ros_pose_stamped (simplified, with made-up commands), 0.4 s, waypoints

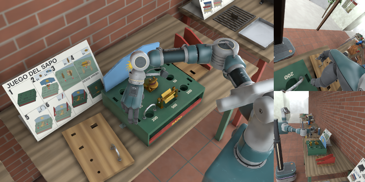R 493 -72 187, 0 -1 -100, -42 91 -1, 68, tips 15 6 125, 24 88 126, 7 88 126, -10 40 66, -22 39 59. Base. Camera 36 442 1152, 42 -48 -77, -76 -65 -1
pose: {position: {x: 0.4934, y: -0.0722, z: 0.1866}, orientation: {x: 0.214, y: -0.977, z: 0.006, w: 0.001}}
gripper: {position: 0.0676}
thumb: {thumb_x: 0.0154, thumb_y: 0.0057, thumb_z: 0.1249}
index: {index_x: 0.0239, index_y: 0.0884, index_z: 0.1255}
middle: {middle_x: 0.0066, middle_y: 0.0883, middle_z: 0.1256}
ring: {ring_x: -0.0099, ring_y: 0.0402, ring_z: 0.0659}
little: {little_x: -0.0216, little_y: 0.0392, little_z: 0.0592}
base: {forward: 0.0000, left: 0.0000, turn_left: 0.000}

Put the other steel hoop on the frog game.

pose: {position: {x: 0.4989, y: 0.0044, z: 0.1629}, orientation: {x: 0.423, y: -0.906, z: 0.006, w: -0.004}}
gripper: {position: 0.0675}
thumb: {thumb_x: 0.0155, thumb_y: 0.0055, thumb_z: 0.1248}
index: {index_x: 0.0232, index_y: 0.0888, index_z: 0.1255}
middle: {middle_x: 0.0065, middle_y: 0.0880, middle_z: 0.1258}
ring: {ring_x: -0.0099, ring_y: 0.0402, ring_z: 0.0660}
little: {little_x: -0.0214, little_y: 0.0392, little_z: 0.0593}
